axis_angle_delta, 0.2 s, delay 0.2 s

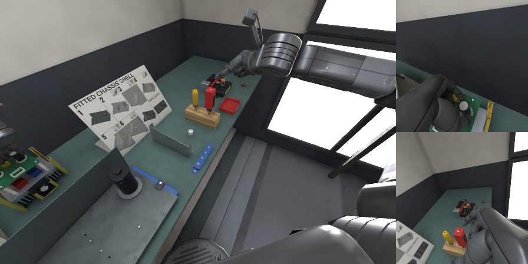R 537 -256 383, 55 54 -64, 71 -71 0, 47, tips 15 4 125, 15 89 125, 6 44 74, -10 40 66, -21 39 60. L 557 531 166, 41 4 -91, 7 -100 -1, 18, tips 16 -24 124, 15 -70 126, 6 -44 72, -10 -40 62, -21 -39 57. Base. Head -16 47. Camera 59 -29 632, 66 -18 -73, -27 -96 -1

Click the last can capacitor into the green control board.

right position: 0.0 0.0 0.0; gripper: 4.7; thumb: 0.0 0.0 0.0; index: 0.0 0.0 0.0; middle: 0.0 0.0 0.0; ring: 0.0 0.0 -0.1; little: 0.0 0.0 0.0
left position: 0.1 -0.4 2.3; rotation: -0.46 -0.84 -0.29 0.1; gripper: 1.8; thumb: 0.0 0.0 0.0; index: 0.0 0.0 0.0; middle: 0.0 0.0 0.3; ring: 0.0 -0.1 0.4; little: 0.0 0.0 0.2
base: 0.0 0.0 0.0
head: 0.1 0.0
